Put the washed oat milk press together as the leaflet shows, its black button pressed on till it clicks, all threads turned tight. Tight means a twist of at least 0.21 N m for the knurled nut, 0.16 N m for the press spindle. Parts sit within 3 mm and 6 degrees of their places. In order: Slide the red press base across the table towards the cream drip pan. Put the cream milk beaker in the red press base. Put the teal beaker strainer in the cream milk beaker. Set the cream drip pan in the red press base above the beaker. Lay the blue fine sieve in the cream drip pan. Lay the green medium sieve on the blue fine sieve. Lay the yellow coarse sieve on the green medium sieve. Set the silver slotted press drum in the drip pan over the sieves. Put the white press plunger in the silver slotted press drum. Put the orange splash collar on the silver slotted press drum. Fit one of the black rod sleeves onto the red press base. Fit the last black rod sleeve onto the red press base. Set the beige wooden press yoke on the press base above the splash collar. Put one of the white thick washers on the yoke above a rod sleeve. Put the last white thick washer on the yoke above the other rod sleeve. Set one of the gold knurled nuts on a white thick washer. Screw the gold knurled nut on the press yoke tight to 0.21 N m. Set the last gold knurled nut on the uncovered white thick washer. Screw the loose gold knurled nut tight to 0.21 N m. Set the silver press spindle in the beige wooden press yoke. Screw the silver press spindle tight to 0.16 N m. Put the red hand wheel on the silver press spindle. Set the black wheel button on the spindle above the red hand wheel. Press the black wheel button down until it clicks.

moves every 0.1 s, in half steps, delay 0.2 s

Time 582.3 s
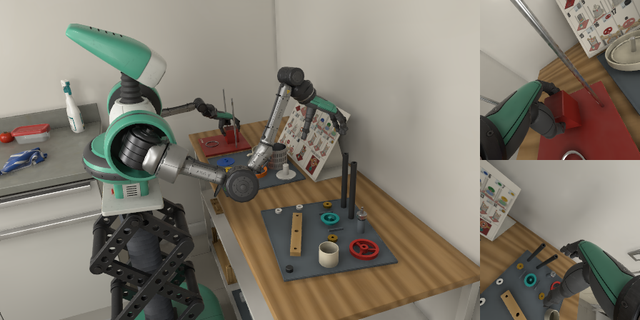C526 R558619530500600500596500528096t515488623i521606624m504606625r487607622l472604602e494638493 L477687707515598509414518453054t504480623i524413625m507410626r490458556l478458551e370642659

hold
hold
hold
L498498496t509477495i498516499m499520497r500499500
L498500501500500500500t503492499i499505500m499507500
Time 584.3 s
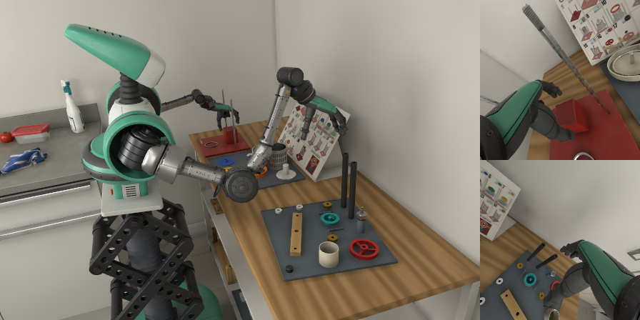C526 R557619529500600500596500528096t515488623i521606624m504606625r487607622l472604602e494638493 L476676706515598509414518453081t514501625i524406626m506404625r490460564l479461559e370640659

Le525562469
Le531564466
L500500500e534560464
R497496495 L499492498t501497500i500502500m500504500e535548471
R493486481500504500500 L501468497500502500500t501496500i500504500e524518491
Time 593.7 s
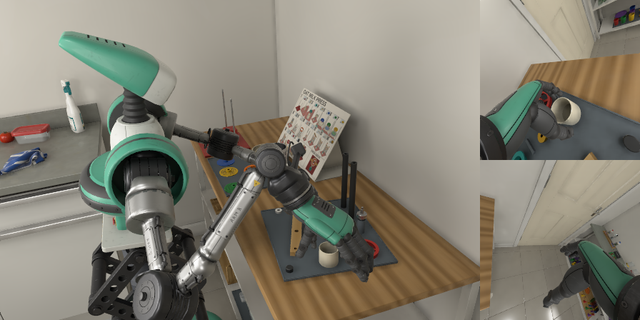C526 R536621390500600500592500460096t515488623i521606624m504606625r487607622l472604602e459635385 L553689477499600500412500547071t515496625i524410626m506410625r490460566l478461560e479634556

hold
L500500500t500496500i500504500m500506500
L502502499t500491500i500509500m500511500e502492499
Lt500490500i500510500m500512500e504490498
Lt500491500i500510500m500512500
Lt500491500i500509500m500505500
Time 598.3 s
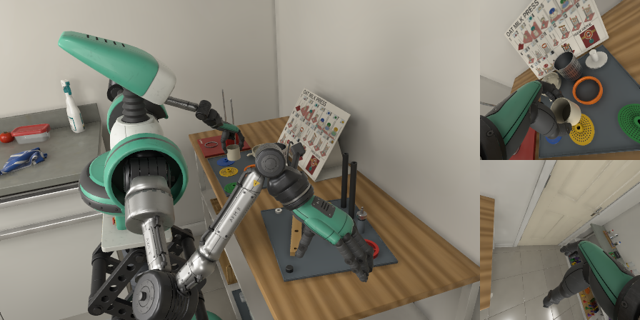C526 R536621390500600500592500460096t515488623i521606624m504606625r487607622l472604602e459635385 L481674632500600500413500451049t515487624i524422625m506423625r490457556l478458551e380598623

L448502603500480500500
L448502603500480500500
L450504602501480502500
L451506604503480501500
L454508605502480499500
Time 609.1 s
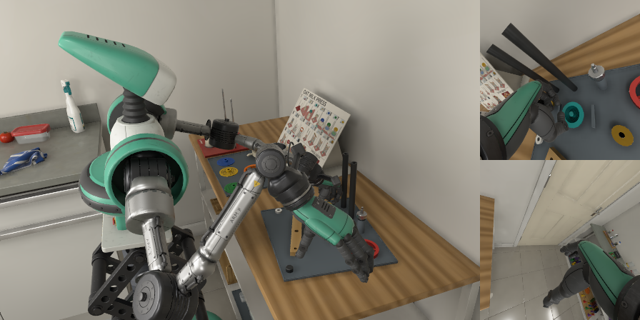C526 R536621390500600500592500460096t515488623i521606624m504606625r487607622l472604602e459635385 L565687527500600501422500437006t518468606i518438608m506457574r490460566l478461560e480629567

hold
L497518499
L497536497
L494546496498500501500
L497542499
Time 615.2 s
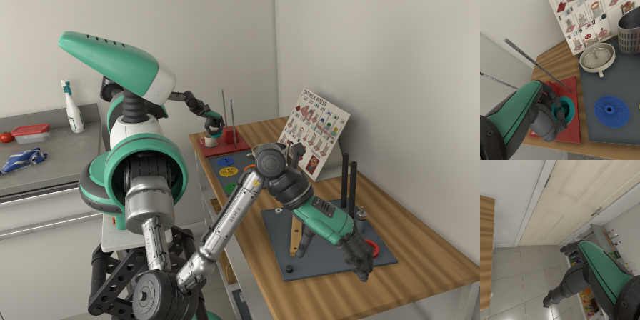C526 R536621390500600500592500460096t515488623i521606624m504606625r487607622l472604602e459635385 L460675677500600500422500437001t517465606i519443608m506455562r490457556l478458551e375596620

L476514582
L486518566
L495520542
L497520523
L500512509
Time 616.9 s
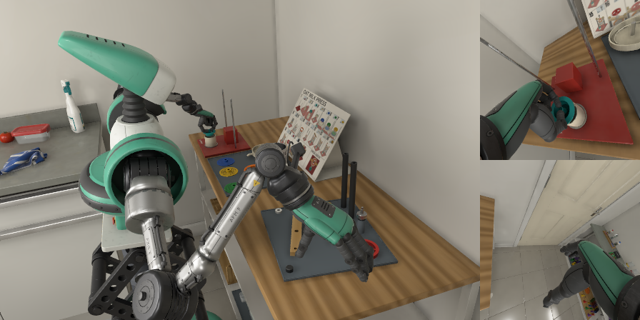C526 R536621390500600500592500460096t515488623i521606624m504606625r487607622l472604602e459635385 L451683703502600500422501438001t517465606i519443608m506455562r490457556l478458551e385604626

L502512499
L500512500
L499512498
L500510500
L500510500
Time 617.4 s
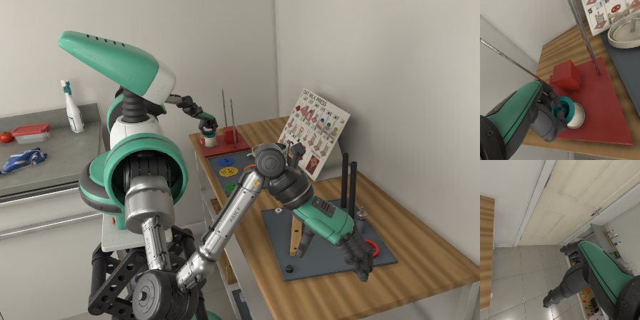C526 R536621390500600500592500460096t515488623i521606624m504606625r487607622l472604602e459635385 L451686703501600499422500438001t517465606i519443608m506455562r490457556l478458551e387605626

hold
hold
Lt501496498
Lt500498499i500502499
Lt500501500i500499500
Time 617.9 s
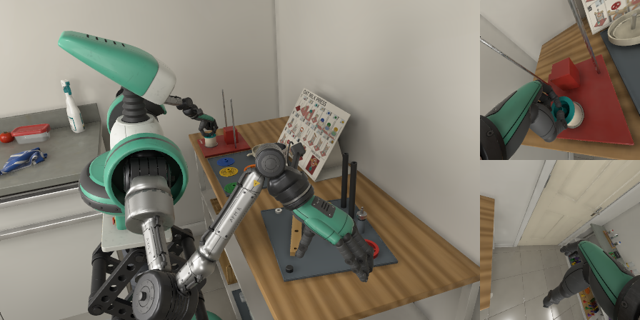C526 R536621390500600500592500460096t515488623i521606624m504606625r487607622l472604602e459635385 L451688703501600499422500438001t517465606i519443608m506455562r490457556l478458551e387606626

hold
Lt500503500i500497500
Lt500503500i500497500
L500500500t500501500i499496500m500501503r500501502l500501501
Lm500501506r500503503l501502505
Lr500502506
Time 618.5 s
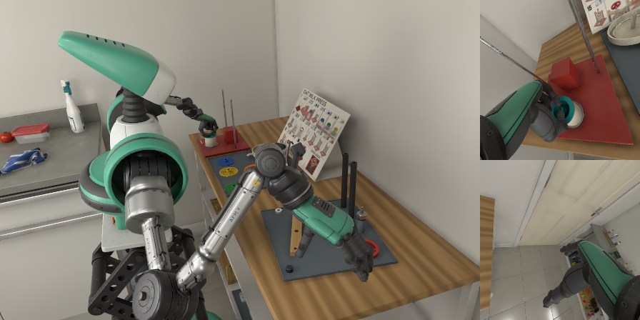C526 R536621390500600500592500460096t515488623i521606624m504606625r487607622l472604602e459635385 L451688703501600499422500438005t517468606i519441608m506455562r490457556l478458551e387606626

Lm500500506l500500503
L500498500m500501504l500500502
L500490500m500500502r500500502l500500502
L500478500m500500501r500500502
L500470500m500500502r500500502l500500502
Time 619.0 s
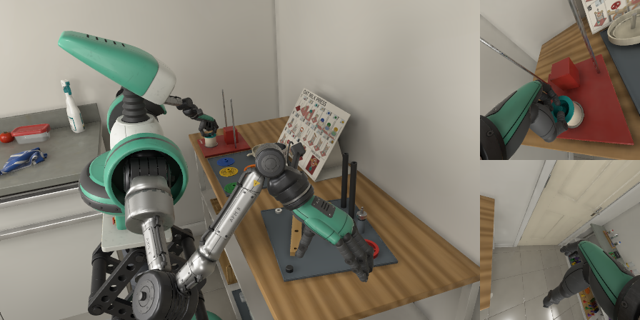C526 R536621390500600500592500460096t515488623i521606624m504606625r487607622l472604602e459635385 L451688703501600499422500438005t517467606i518438608m506456570r490460562l478460555e387606626

L500466500m500500502r500500502
L499478498m500500502r500500502l500500502
Lm500500502
L500498500r500500501l501500501
hold
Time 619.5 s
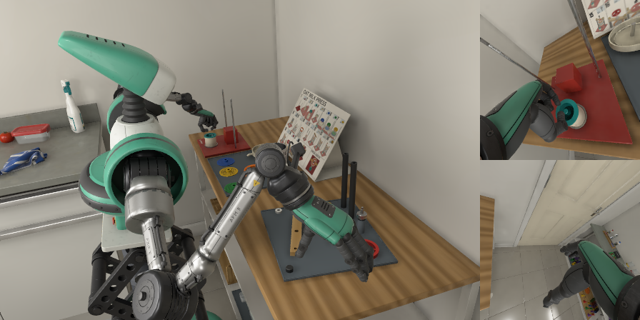C526 R536621390500600500592500460096t515488623i521606624m504606625r487607622l472604602e459635385 L451682703501600499422500438005t517467606i518438608m506457572r490460565l478460558e385604626

hold
Lt500505505i499493504m500499504r500500501
Lt500523516i498474509m499491521r499500512l500501504
Lt499550513i499453507m497458540r497480539l499497526
Lt497560497i500445496m499426533r496439547l495467545
Lt497545487i503461490m500422514r497416527l490425529
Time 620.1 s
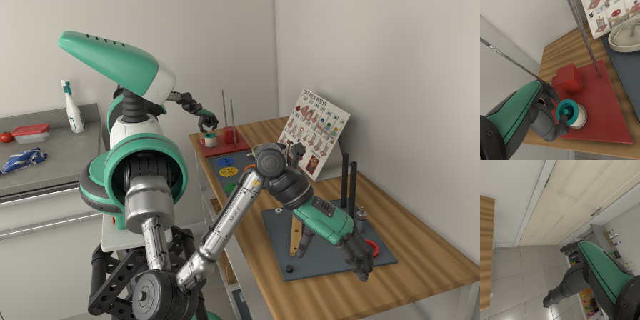C526 R536621390500600500592500460096t515488623i521606624m504606625r487607622l472604602e459635385 L451682703501600499422500438027t518480617i517421616m504454586r490460572l479461562e385604626

Lt497524485i503479491m499449495r500433504l490419500
Lt500508492i503492496m500481494r502467492l493445480
Lm499493497r501485492l499480484
L500498500t501499501i500502502m499499501r500497500l502499499
L499480494t500496505i500505505m500503504r500500502
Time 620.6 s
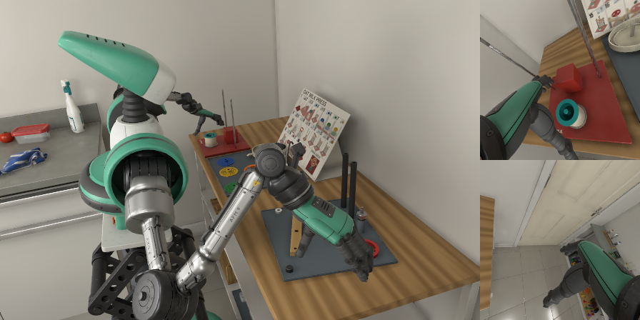C526 R536621390500600500592500460096t515488623i521606624m504606625r487607622l472604602e459635385 L451682703501600499422500438096t514535607i521370607m505373610r488376609l468378587e385604626

L502458486t500496504m500504504
L510432473i500501500m500501500l501501501
L519414465t500496502i500503501m500502500
L530404464t500499501i500502501m500501500
L540404468t500499500i500503502e488492492
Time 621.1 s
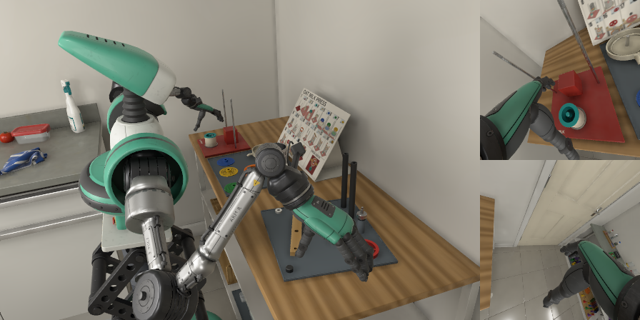C526 R536621390500600500592500460096t515488623i521606624m504606625r487607622l472604602e459635385 L453672699501600499422500438096t515532611i521375611m504375612r488375610l471380589e381602624

L554408473t500497502i500504503m500502502e505502502
L562414478
L573426477
L584438477501502502500t500503498i500497498m500499499
L593460473t500503498m500498499
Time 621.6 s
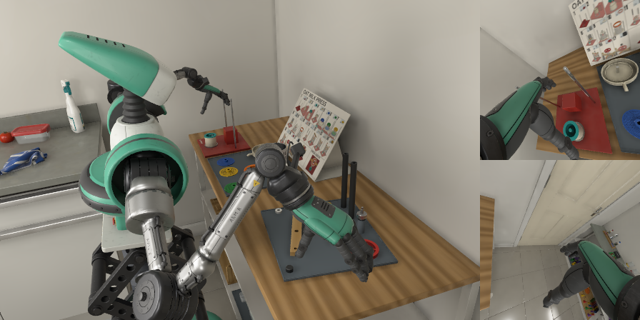C526 R536621390500600500592500460096t515488623i521606624m504606625r487607622l472604602e459635385 L465648692501600499422500438096t515528613i521380614m504377614r488375610l471380589e380599623

L599484467
L600510463t500502500
L596530460t500501500
L590546461
L584556461
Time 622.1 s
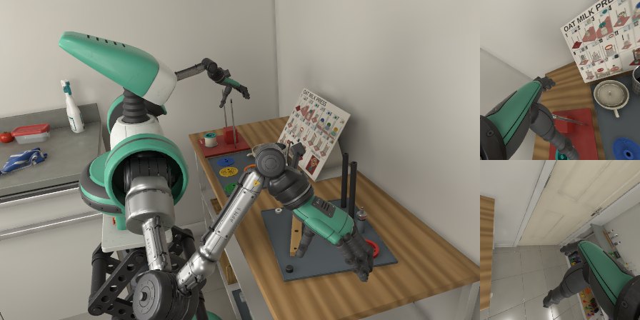C526 R536621390500600500592500460096t515488623i521606624m504606625r487607622l472604602e459635385 L490643684500600499421500438096t515531612i521376612m504376613r488375610l471380589e395604628

L577566462
L571574463
L566580465
L558586469e549526497
L546588476503500501500e544524495
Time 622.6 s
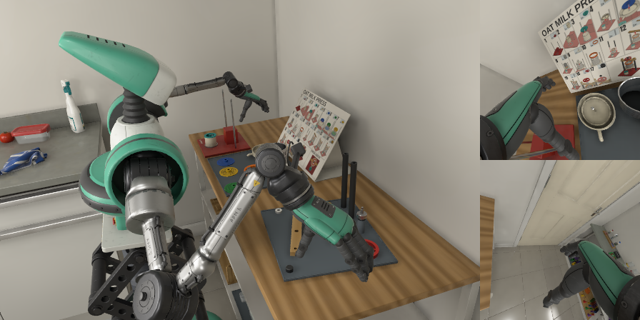C526 R536621390500600500592500460096t515488623i521606624m504606625r487607622l472604602e459635385 L510659674500600499421500438096t515531612i521376612m504376613r488375610l471380589e409611630

L535586481e537524494
L521572488
L509548496
L502524499
hold
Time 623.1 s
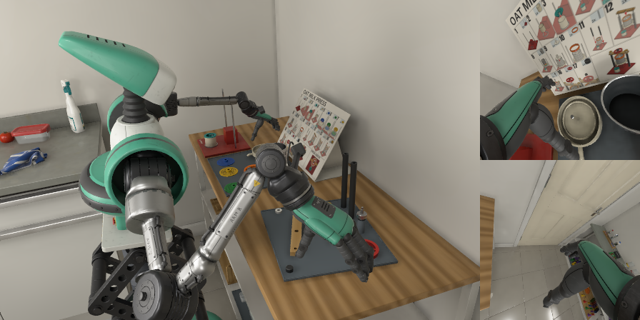C526 R536621390500600500592500460096t515488623i521606624m504606625r487607622l472604602e459635385 L520680669500600500421500439096t515531612i521376612m504375613r488375610l471380589e420617629

hold
hold
L495516494
L490534487
L490552487
L495558494
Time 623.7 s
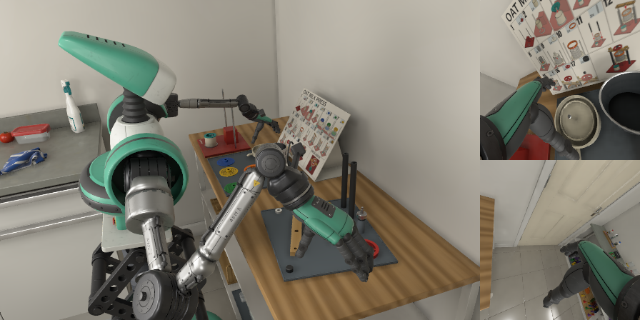C526 R536621390500600500592500460096t515488623i521606624m504606625r487607622l472604602e459635385 L520683668500600501421500439096t515531612i521376612m504375613r488375610l471380589e420618629

L499554498
L500542500
L500530500
L500518500
L498508501
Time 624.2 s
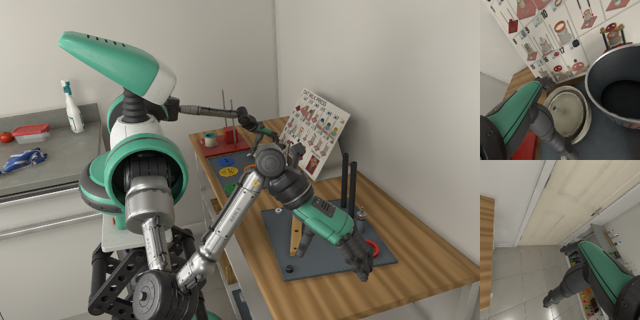C526 R536621390500600500592500460096t515488623i521606624m504606625r487607622l472604602e459635385 L518696666500600500421500439096t515531612i521376612m504375613r488375610l471380589e421622628

hold
hold
hold
L500498500t500494504i500504504m500505505r500507505l501504504
L500496500t500489507i500510508m500511508r500512508l501509508
Lt500488507i500512508m500512508r500513509l501510509
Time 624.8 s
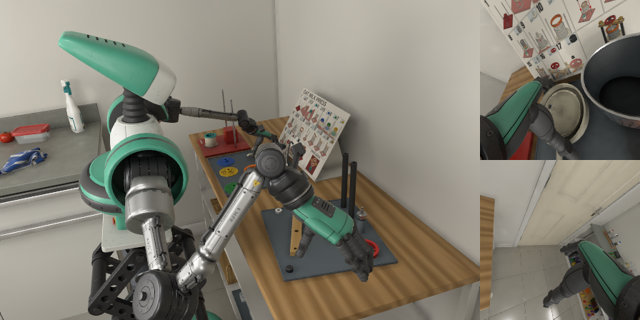C526 R536621390500600500592500460096t515488623i521606624m504606625r487607622l472604602e459635385 L518698666500600500421500439096t515531612i521376612m504376613r488375610l471380589e421623627

Lt500497502i500514508m500513507r500512507l500510508
Lt500500499i500504501m500499499r500502501l500503502
Lt500493503i500505502m500499498
L497504499498498501500t501485506i500506501m500499497
Lm500503500
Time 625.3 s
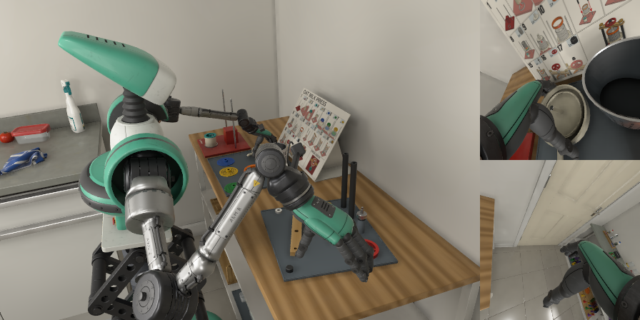C526 R536621390500600500592500460096t515488623i521606624m504606625r487607622l472604602e459635385 L518698666500600501421501439096t515526615i521385619m504386621r488389619l472392599e421623627

Lt501484505i499511505m500507503r500504502l500503503
L501500502i499513505m500508503r500505503l500504503
L501498502t499487504i499513506m500508503l500504503
L500492500i499514505
L499472503r500503501
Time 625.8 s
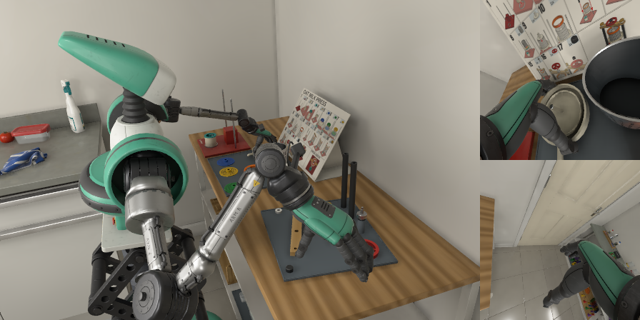C526 R536621390500600500592500460096t515488623i521606624m504606625r487607622l472604602e459635385 L518698666500600500422500438096t516519619i521385619m504386621r488390620l472393601e421623627

L500448509
L503422525
L502406543500502500500
L501404564
L497412574t497487503i499513505m501507502r501503501
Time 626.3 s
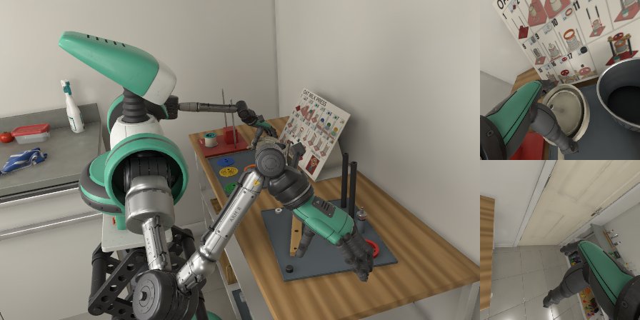C526 R536621390500600500592500460096t515488623i521606624m504606625r487607622l472604602e459635385 L518686670500600500422500438096t516519619i521385619m504387621r487391621l472395601e420620628

L491422581
L485430586e540478495
L471442590499500498500t496489503m501508502r501504501
L455452589
L435472583
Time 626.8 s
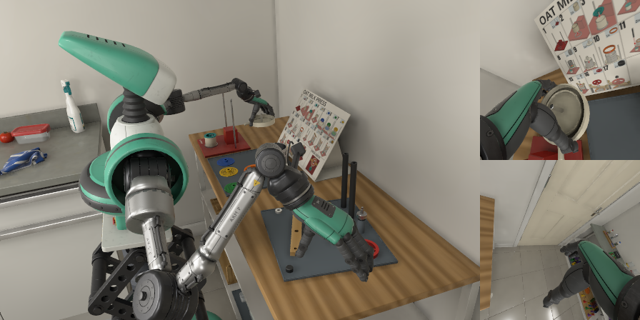C526 R536620390500600500592500460096t515488623i521606624m504606625r487607622l472604602e459635385 L516665690500600500421500438096t516518619i521384618m504386621r488390620l472395601e426616628

L419488573
L405510557
L398524541
L401536519
L411542503
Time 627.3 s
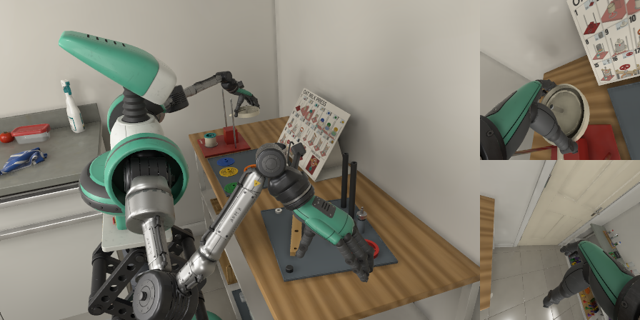C526 R537621390500600500592500460096t515488623i521606624m504606625r487607622l472604602e459635385 L497662709500600500421500438096t515519619i521384619m504386621r488390620l472395601e429613627

L430544491
L447540489
L467532491t498490503r501505501
L482524495
L494512496
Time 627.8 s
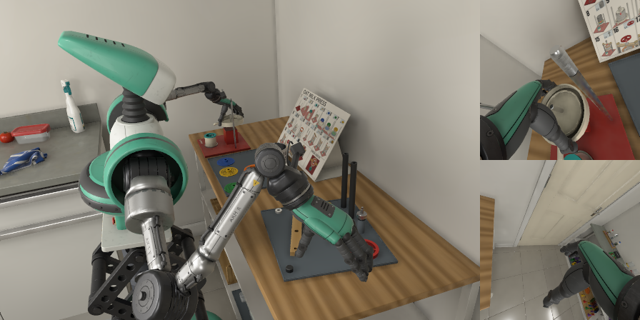C526 R536621390500600500592500460096t515488623i521606624m504606625r487607622l472604602e459635385 L478673709500600500421500438096t515519619i521384619m504386621r488390620l472395601e408614630

hold
hold
L500498500
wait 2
L500500500502502499500
L500500500504504498500
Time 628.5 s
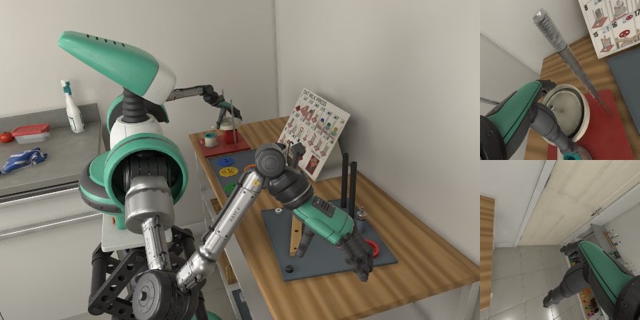C526 R536621390500600500592500460096t515488623i521606624m504606625r487607622l472604602e459635385 L477676708500600499421500438096t515520619i521385619m504387622r488391620l472395601e406614630

L500502500504504498500
L500506500
L500510500t498490503i498512505
L500510500
L500510500
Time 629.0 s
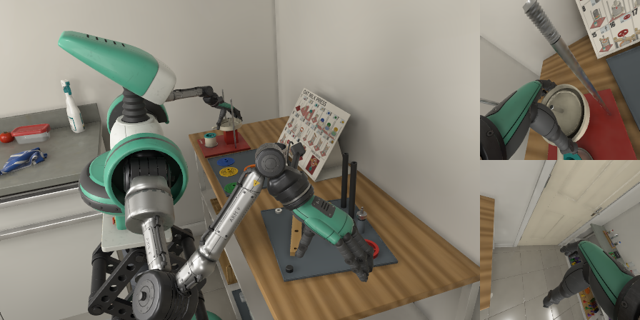C526 R536621390500600500592500460096t515488623i521606624m504606625r487607622l472604602e459635385 L477677708501600501420502440096t515520619i521385619m504387622r488391620l472395601e405614630

L499510498
L499506498
hold
L500500500
hold
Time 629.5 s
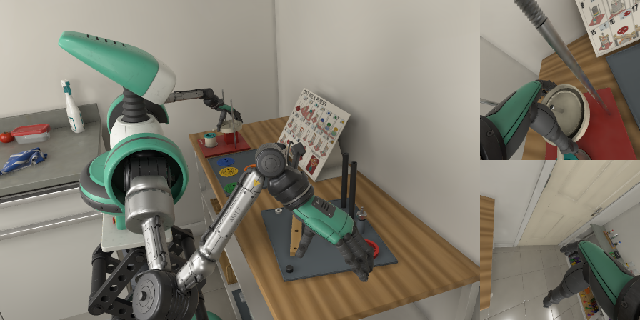C526 R536621390500600500592500460096t515488623i521606624m504606625r487607622l472604602e459635385 L477679708502600501420502440096t515520619i521384619m504387622r488391620l472395601e406615629

hold
Lt498495502i499506502m500504501r500502501
Lt499500500i500500501m500500501r500499500
Lt500501499i500499499m500499499r500499499l500499499
Lt500501499i500499499m500498499r500498499l500498499
Lt499502499i500500499m500498498r500498498l500497498
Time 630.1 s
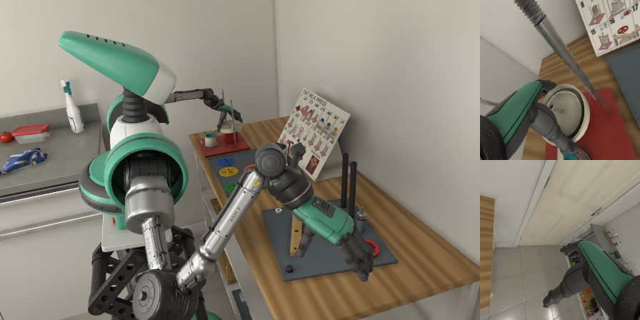C526 R536621390500600500592500460096t515488623i521606624m504606625r487607622l472604602e459635385 L477679708501600501420502440096t515521619i521383619m504386622r488390620l472395601e406615629

Lt500502499i500498498m500497498r500497498l500497498
Lt499507495i500492492m500493494r500491494l500491492
Lt500508494i500490490r500490493
Lt497504496r500491494
Lt500500499i500501499l499494494
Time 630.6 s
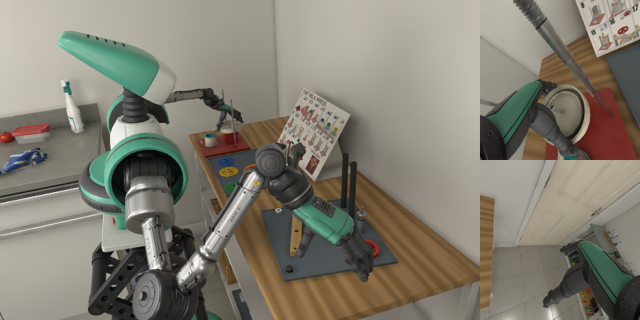C526 R536621390500600500592500460096t515488623i521606624m504606625r487607622l472604602e459635385 L477679708501600501420502440096t515525616i521380617m504382619r488386617l472392600e406615629

L500500500t501498501i500505504l499496496
Ll499496496
L500494500l499496496
L500486500
L500470500
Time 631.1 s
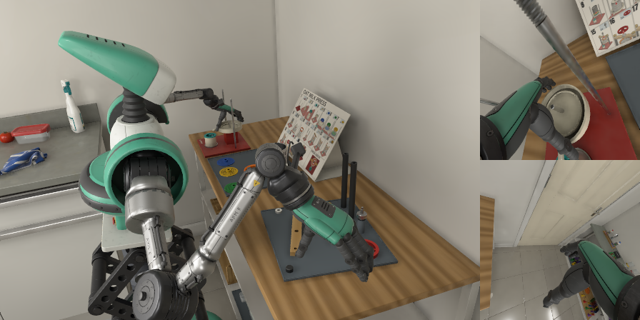C526 R536621390500600500592500460096t515488623i521606624m504606625r487607622l472604602e459635385 L477679708501600501420502440096t515529613i521377613m504378615r487377611l472385594e406615629

L499452498
L499448498
L499458498
L500474500500502500500
hold
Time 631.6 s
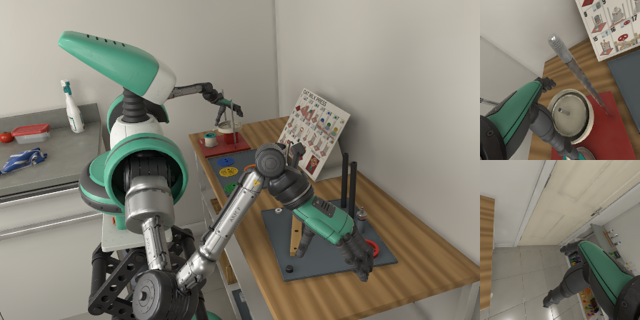C526 R536621390500600500592500460096t515488623i521606624m504606625r487607622l472604602e459635385 L477671708501600501420502440096t515528613i521378614m504378615r487377611l472383593e404612630

hold
L500500500
hold
L500488496t500495503i500506504m500505504r500505504l500506505
L499470487t500489507i500511508m500511508r500511508l500511509
L482456471t500489507i500512508m500512508r500512508l500511508
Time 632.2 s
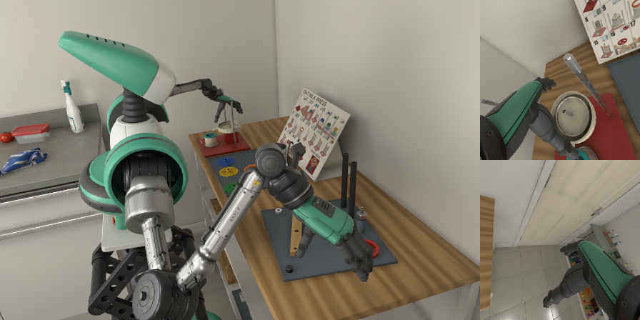C526 R536621390500600500592500460096t515488623i521606624m504606625r487607622l472604602e459635385 L477668708501600501420502441096t515528613i521378614m504378615r487377611l472383593e404611630

L460456446501498502500t500492505i500513507m500512507r500513507l500510506e416442486
L438468427i500514505m500513504r500513504l500510506e399430472
L425488422t500495502i500512503m500512502r500512502l500506504
L422504421t500491503i500508501m500511500r500511500
L426514420496498502500t500488503i500509500m500512500r500511500l501503502
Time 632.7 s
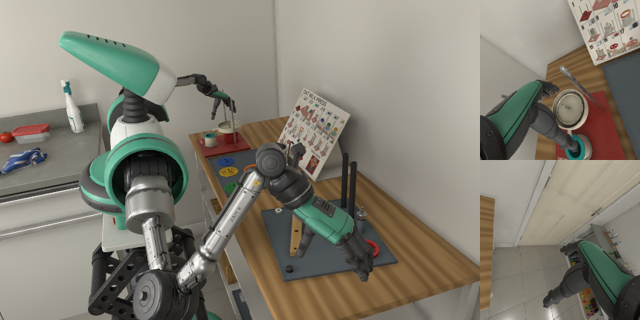C526 R536621390500600500592500460096t515488623i521606624m504606625r487607622l472604602e459635385 L470659698501600502420502440096t515517621i521395624m504393625r488394621l472399604e389600627

L437524417i500512500m500512500r500512500l501507503
L454536411498498501500t500494501i500513500m500513500r500512500l500511503
L485546410498498501500t500492500i500513500m500512500r500512500l500509502
L520552414t500488500i500512500m500512500r500512500l500510501
L549556425498498501500t500489500i500507500m500510500r500510500l500510500e523502516
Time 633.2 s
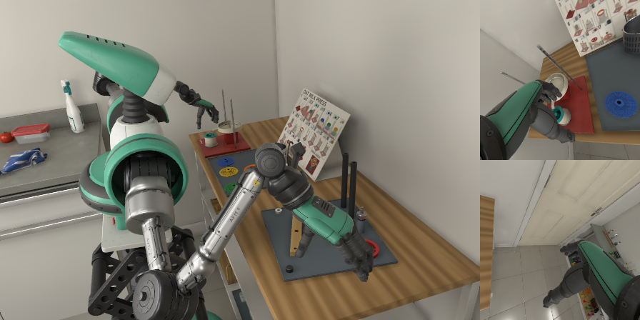C526 R536621390500600500592500460096t515488623i521606624m504606625r487607622l472604602e459635385 L453663677501600502421501439076t515504624i521413625m504413625r488412622l473409609e371585614

L567560434t500489500i500505500m500505500r500505500l500504500e528532531
L571562448t500489500i500504500m500503500r500503500l500503500
L565564459500498500500t500489500i500503500l500503500
L550560470t500499500m500502500
L530546484t501493499i500505499m500503499
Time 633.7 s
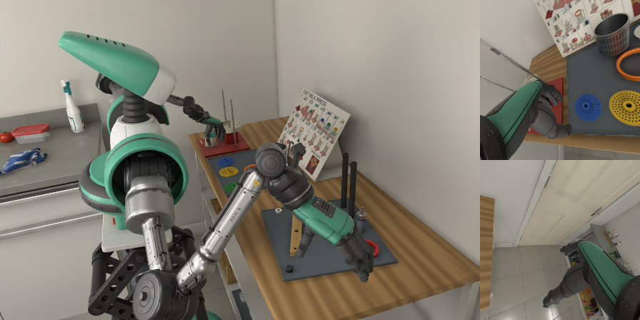C526 R536620390500600500592500460096t515488623i521606624m504606625r487607622l472604602e459635385 L464678658500600500422500438048t515488625i521425625m504425625r488425622l472421610e376587618

L515528493t500497500i500500501m500501500
Lt501492499i500503500m500501500
L500502500t500499500i500498500m500499500
Lm500499500
hold
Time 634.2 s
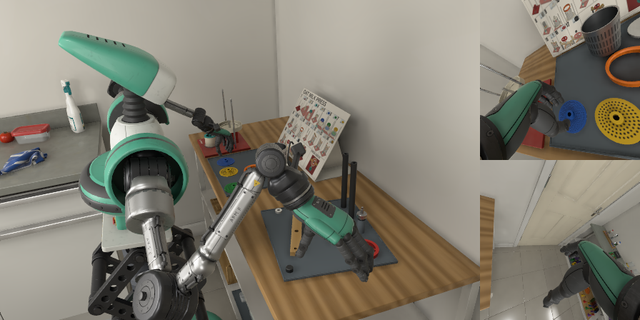C526 R536621390500600500592500460096t515488623i521606624m504606625r487607622l472604602e459635385 L472688654500600500422500437037t515479624i521428626m504428625r488426622l472424610e382595623

hold
hold
L498516501
L498532501498500501500
L498542501
L498538501
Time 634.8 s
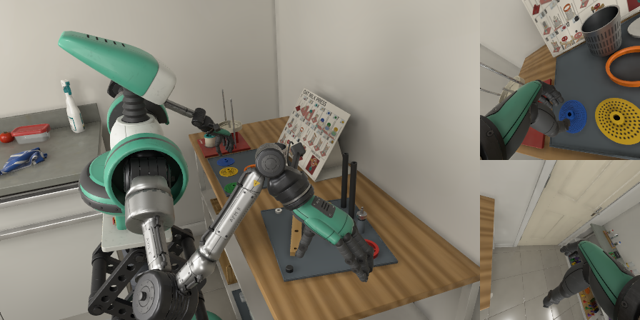C526 R536621390500600500592500460096t515488623i521606624m504606625r487607622l472604602e459635385 L472689654500600501422500437037t515479624i521427625m504427625r488426622l472424610e382595624

L500528500
L500518500
L500508500
hold
hold
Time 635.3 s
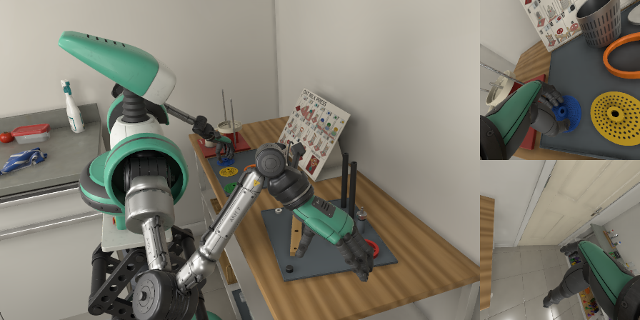C526 R536621390500600500592500460096t515488623i521606624m504606625r487607622l472604602e459635385 L471698654499600499422499437037t515479624i521427625m504427625r488426622l472424610e385599625

Lt500498500i500501500m500502500r500503500l500502500
L498500501t500496500i500503500m500504500r500505500l500504500
Lr500505500
L500500500t500496500i500504500m500504500r500505500l500504500
Lt500496500i500503500m500504500r500505500l500505500
Li500503500m500504500r500505500l500505500
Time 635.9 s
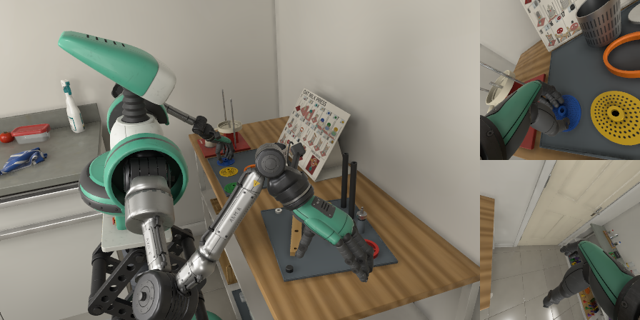C526 R536621390500600500592500460096t515488623i521606624m504606625r487607622l472604602e459635385 L471698654499600500422499437032t515477624i521430625m504431625r488431622l472428610e385599625

L500496500t500496500i500503500m500504500r500505500l500505500
L501492502t500496500i500503500m500504500r500505500l500506500
L496474506t500496500i500504500m500504500r500505500l500506500
L490454516t500496500m500504500r500505500l500506500
L477436537t500496500i500504500m500504500r500504500
